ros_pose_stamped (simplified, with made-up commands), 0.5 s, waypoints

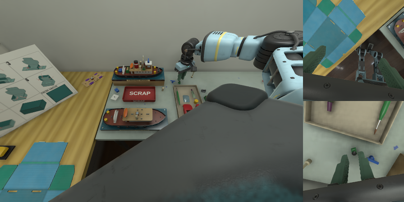R 505 -490 47, 0 0 -100, 5 100 0, 21. L 399 297 402, 0 0 -100, 0 -100 0, 110. Base. Head -32 54. Camera 169 -39 516, 49 -31 -81, -54 -84 0
right_pose: {position: {x: 0.5055, y: -0.4898, z: 0.0470}, orientation: {x: -0.024, y: -1.000, z: 0.000, w: 0.002}}
right_gripper: {position: 0.0210}
left_pose: {position: {x: 0.3988, y: 0.2972, z: 0.4024}, orientation: {x: 1.000, y: 0.000, z: 0.001, w: 0.001}}
left_gripper: {position: 0.1100}
base: {forward: 0.0000, left: 0.0000, turn_left: 0.000}
head: {pan: -0.565, tilt: 0.950}

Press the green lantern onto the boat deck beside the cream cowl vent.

right_pose: {position: {x: 0.5064, y: -0.4887, z: 0.0235}, orientation: {x: -0.014, y: -1.000, z: 0.000, w: 0.001}}
left_pose: {position: {x: 0.3989, y: 0.2971, z: 0.4022}, orientation: {x: 1.000, y: 0.000, z: 0.001, w: 0.001}}
base: {forward: -0.0001, left: -0.0001, turn_left: 0.000}
